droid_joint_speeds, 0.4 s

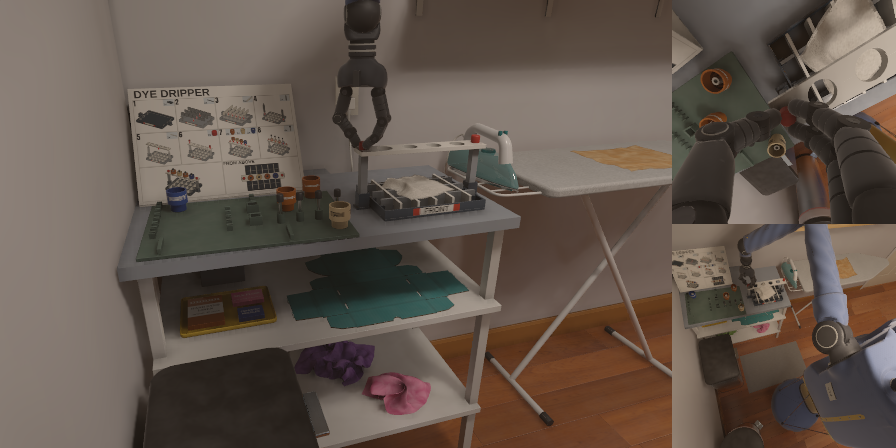R joints 41 115 -90 93 -44 16 -65, 178 -981 171, -1 1 -100, -76 64 2, 7, tips 0 -15 175, 15 14 177, -15 16 177. Torso joints 924. Base. Camera 619 -34 402, -34 -86 -39, -93 37 0

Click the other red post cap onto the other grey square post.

[-0.01, 0.00, 0.00, 0.00, 0.00, 0.00, 0.00, 0.92, 0.000, -0.065, 0.029, 0.000, 0.052, 0.019, 0.000, 0.052, 0.019, 0.000, 0.000, 0.000, 0.000]
